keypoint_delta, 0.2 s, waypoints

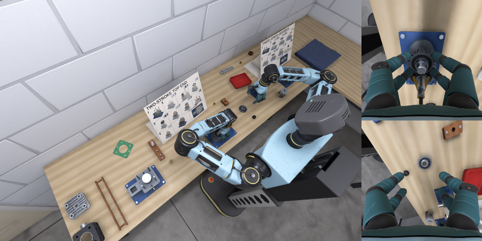R 516 889 654, -1 100 0, -30 0 95, 64, tips 19 -40 131, 19 40 131, -19 40 131, -19 -40 131. L 284 988 429, 0 100 -1, -61 1 79, 36, tips 19 26 130, 19 -26 131, -19 -24 130, -19 24 130. Base. Camera 1068, 4 88 46, 100 -4 0

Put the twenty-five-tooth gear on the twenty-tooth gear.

R499518504502499496499499505t500500500i500500500m500500500r500500500 L500499500508501490492501510t500501500i500499500m500499500r500501500 B500500500
